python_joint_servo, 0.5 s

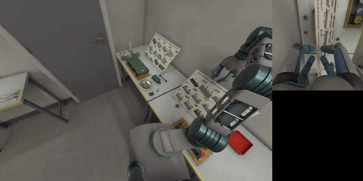R joints 86 -47 23 68 -5 90 -104, 398 -426 303, -1 1 -100, 35 94 0, 32, tips 0 -25 158, 25 0 157, 0 26 158, -26 0 157. Torso joints 573. Base. Camera 13 158 754, 58 -4 -82, -7 -100 0
arm.servo_j([1.506, -0.820, 0.397, 1.188, -0.080, 1.568, -1.819])
arm.gripper.move(0.032)
arm.move_thumb(0.000, -0.025, 0.158)
arm.move_index(0.025, 0.000, 0.157)
arm.move_middle(0.000, 0.026, 0.158)
arm.move_ring(-0.026, 0.000, 0.157)
torso.move(0.573)
base.move(0.000, 0.000, 0.000)

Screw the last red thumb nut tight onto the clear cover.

arm.servo_j([1.329, -0.469, 0.692, 0.868, 0.052, 1.582, -2.124])
arm.move_thumb(0.000, -0.026, 0.157)
arm.move_middle(0.000, 0.025, 0.158)
